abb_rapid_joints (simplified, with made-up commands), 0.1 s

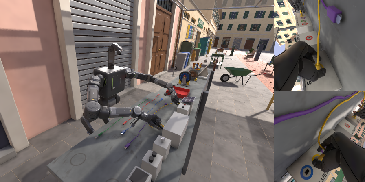R joints 74 46 -89 101 24 -28 -40, 616 -139 42, 95 -10 -28, -1 93 -37, 15, tips 15 26 124, 15 68 126, 6 45 77, -10 40 66, -21 39 60. L joints 57 62 -59 80 123 -35 -125, 620 344 43, 83 -1 -56, 2 100 0, 13, tips 15 -27 124, 15 -68 126, 7 -43 74, -10 -40 66, -21 -39 59. Torso joints 270. Base. Camera 855 -922 653, -47 80 -38, 85 53 5
T_ROB_R: MoveAbsJ [73.7,46.5,-88.7,101.4,23.5,-28.2,-40.0], v10, fine, tool0;
T_ROB_R: g_MoveTo 15.0;
T_ROB_R: Set_thumb [15.1,26.1,124.5];
T_ROB_R: Set_index [15.1,67.7,125.7];
T_ROB_R: Set_middle [6.1,44.5,76.5];
T_ROB_R: Set_ring [-10.2,40.2,66.1];
T_ROB_R: Set_little [-21.0,38.8,59.8];
T_ROB_L: MoveAbsJ [57.2,61.7,-59.2,79.5,123.3,-35.3,-125.4], v10, fine, tool0;
T_ROB_L: g_MoveTo 13.4;
T_ROB_L: Set_thumb [15.3,-26.9,123.9];
T_ROB_L: Set_index [15.1,-67.6,125.6];
T_ROB_L: Set_middle [6.7,-43.1,73.7];
T_ROB_L: Set_ring [-9.8,-40.5,66.2];
T_ROB_L: Set_little [-21.3,-38.7,59.4];
Set_torso [269.7];
Set_base [0.0,0.0,0.0];

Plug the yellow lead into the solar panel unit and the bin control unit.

T_ROB_R: MoveAbsJ [75.6,47.2,-90.6,100.6,27.4,-27.4,-41.2], v80, fine, tool0;
T_ROB_R: g_MoveTo 15.1;
T_ROB_R: Set_thumb [15.1,26.2,124.5];
T_ROB_R: Set_index [15.0,68.1,125.5];
T_ROB_R: Set_middle [6.0,44.3,75.1];
T_ROB_R: Set_ring [-10.2,40.4,65.4];
T_ROB_R: Set_little [-20.7,38.6,59.8];
T_ROB_L: g_MoveTo 13.3;
T_ROB_L: Set_thumb [15.5,-27.1,123.9];
T_ROB_L: Set_index [15.1,-67.8,125.9];
T_ROB_L: Set_middle [6.6,-43.4,73.6];
T_ROB_L: Set_ring [-9.8,-40.6,66.2];
T_ROB_L: Set_little [-21.3,-38.9,59.8];
Set_base [0.1,0.0,0.0];
